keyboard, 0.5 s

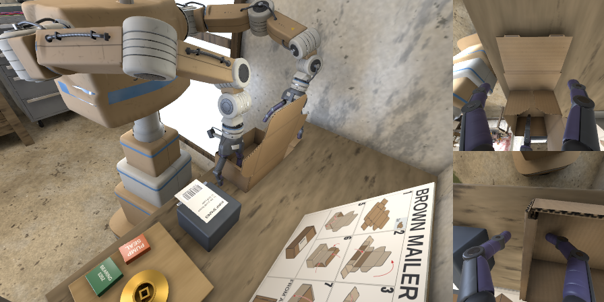R 40 494 454, 1 99 -16, 64 12 76, 59, tips 0 -39 146, 0 37 146. L 244 451 681, -22 94 -25, 76 1 -65, 126, tips 0 77 145, 0 -76 146. Base. Camera 1357, 4 65 76, 100 -7 0

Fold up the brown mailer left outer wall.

R> z21 L> d10 f18 w12 k5 j4
